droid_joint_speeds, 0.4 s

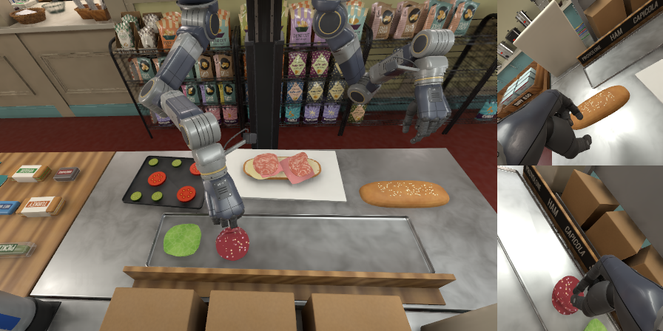R joints 18 68 -64 61 53 -67 9, 650 -74 99, -6 -4 -100, 89 45 -7, 0, tips 15 34 125, 17 48 124, 6 44 71, -10 40 63, -21 39 57. L joints 79 39 -40 112 44 -101 -8, 402 426 156, 0 -1 -100, -100 -9 0, 18, tips 15 -24 124, 15 -69 125, 6 -43 74, -10 -40 66, -21 -39 60. Torso joints 536. Base. Camera 941 6 617, -67 -7 -74, -5 100 -5

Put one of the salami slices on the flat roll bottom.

[-0.06, -0.05, 0.01, -0.17, -0.20, 0.20, 0.22, 1.00, 0.000, 0.004, 0.001, -0.003, 0.016, 0.002, 0.000, 0.000, 0.007, 0.000, 0.000, 0.009, -0.001, 0.000, 0.005, 0.00, 0.00, 0.00, 0.00, 0.00, 0.00, 0.00, 0.82, 0.000, 0.000, 0.000, 0.000, 0.000, 0.000, 0.000, 0.000, 0.000, 0.000, 0.000, 0.000, 0.000, 0.000, 0.000, 0.000, 0.000, 0.000, 0.000]
